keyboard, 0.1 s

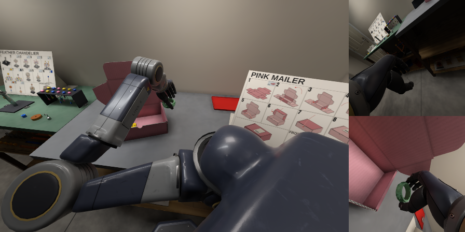R -22 298 455, 42 90 13, -21 -4 98, 56, tips 14 11 124, 21 83 126, 4 81 125, -13 76 122, -28 79 109. L -496 491 -83, -6 97 25, 24 26 -93, 34, tips 15 -23 124, 21 -71 125, 4 -72 125, -13 -71 122, -28 -73 109. Base. Head -50 40. Camera 1234, 0 64 77, 100 0 0

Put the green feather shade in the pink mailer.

R> a18 f3 s4 q4 x15
